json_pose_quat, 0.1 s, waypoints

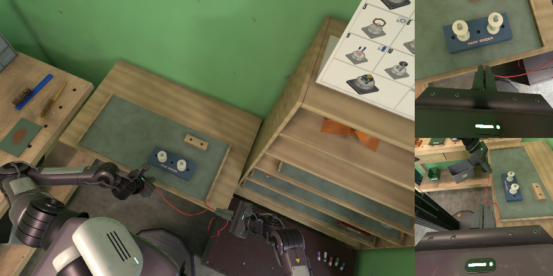R 327 -191 296, 0 82 -57, 100 0 0, 1. L 362 115 142, 49 -17 -85, -33 -95 0, 2. Base. Camera 136 -138 1282, 41 9 -91, 40 -91 8
{"right": {"position": [0.327, -0.191, 0.296], "rotation": [0.327, -0.627, -0.627, -0.327], "gripper": 0.001}, "left": {"position": [0.362, 0.115, 0.142], "rotation": [0.045, 0.950, -0.160, 0.266], "gripper": 0.002}, "base": [0.000, 0.000, 0.000]}

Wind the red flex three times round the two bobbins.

{"right": {"position": [0.319, -0.202, 0.219], "rotation": [0.307, -0.637, -0.637, -0.308], "gripper": 0.000}, "left": {"position": [0.363, 0.115, 0.142], "gripper": 0.000}, "base": [0.000, 0.001, 0.000]}
